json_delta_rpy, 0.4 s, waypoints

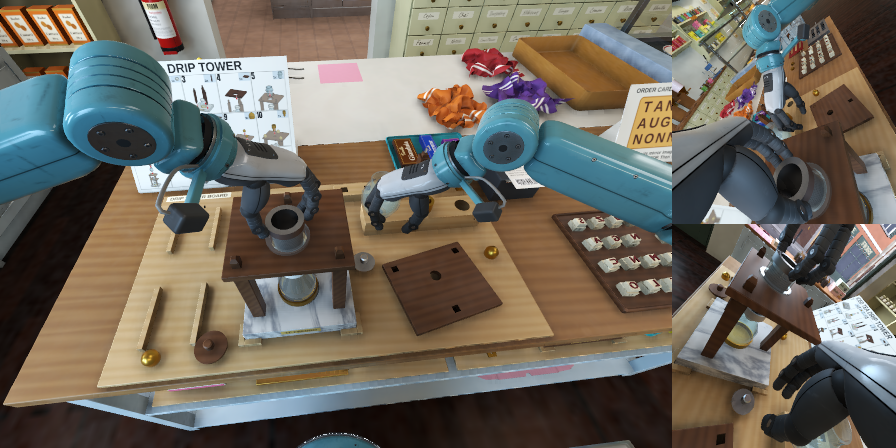R 475 -140 915, 0 0 -100, 43 90 0, 30, tips 15 24 124, 24 69 126, 7 70 126. L 428 36 1005, 1 0 -100, -51 86 0, 50, tips 15 -13 124, 25 -77 125, 6 -78 125. Base. Camera 158 -8 1320, 63 -6 -78, -10 -100 0

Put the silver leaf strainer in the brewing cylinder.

{"right": {"position": {"x": 7.2, "y": 31.3, "z": -54.4}, "rotation": {"roll": 0.0, "pitch": -0.3, "yaw": -24.8}, "grip": 0.32, "thumb": {"thumb_x": 0.0, "thumb_y": -0.3, "thumb_z": 0.2}, "index": {"index_x": 0.0, "index_y": 0.1, "index_z": 0.1}, "middle": {"middle_x": 0.0, "middle_y": -0.1, "middle_z": 0.1}}, "left": {"position": {"x": 0.1, "y": 1.6, "z": 14.0}, "grip": 0.68, "thumb": {"thumb_x": 0.0, "thumb_y": 7.6, "thumb_z": 0.0}, "index": {"index_x": -1.0, "index_y": -9.3, "index_z": 0.0}, "middle": {"middle_x": 0.0, "middle_y": -9.1, "middle_z": 0.0}}, "base": {"forward": -0.2, "left": -0.1, "turn_left": 0.0}}
